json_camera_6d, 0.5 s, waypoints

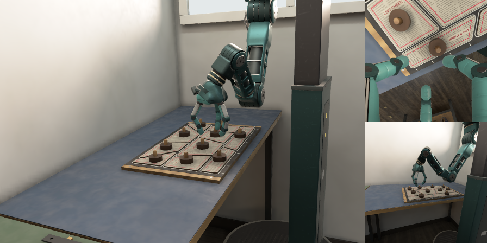R 101 25 1110, 6 96 27, 99 -9 9, 63, tips 0 -40 152, 34 20 152, -34 20 152. Base. Camera 1287, -6 -96 -27
{"arm": {"position": [0.101, 0.025, 1.110], "rotation": [-0.106, -0.262, 0.959, 0.993, -0.086, 0.086], "gripper": 0.063, "thumb": [0.000, -0.040, 0.152], "index": [0.034, 0.020, 0.152], "middle": [-0.034, 0.020, 0.152]}, "base": [0.000, 0.000, 0.000]}

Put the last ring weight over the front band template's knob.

{"arm": {"position": [0.097, 0.014, 1.102], "rotation": [-0.123, -0.262, 0.957, 0.991, -0.091, 0.102], "gripper": 0.063, "thumb": [0.000, -0.040, 0.152], "index": [0.035, 0.020, 0.152], "middle": [-0.035, 0.020, 0.152]}, "base": [0.000, 0.000, -0.001]}
